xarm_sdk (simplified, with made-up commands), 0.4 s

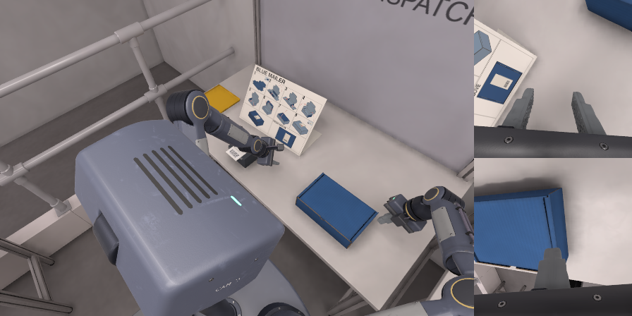R 562 -126 951, -14 34 -93, -2 -94 -34, 0. L 503 324 935, 59 -9 -81, -71 -54 -46, 49. Base. Camera 12 -128 1831, 32 51 -80, 77 -63 -9
right.set_servo_cartesian([562.4, -126.0, 950.7, -159.7, 7.9, 1.6])
right.set_gripper_position(0)
left.set_servo_cartesian([502.6, 324.4, 934.8, -150.5, -22.3, -64.6])
left.set_gripper_position(378)
base.move(0.0, 0.0, 0.0)

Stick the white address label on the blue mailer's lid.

right.set_servo_cartesian([562.3, -125.7, 950.7, -159.8, 7.9, 1.6])
right.set_gripper_position(2)
left.set_servo_cartesian([481.6, 307.2, 933.0, -130.1, -16.5, -93.0])
base.move(-0.1, -0.2, 0.0)
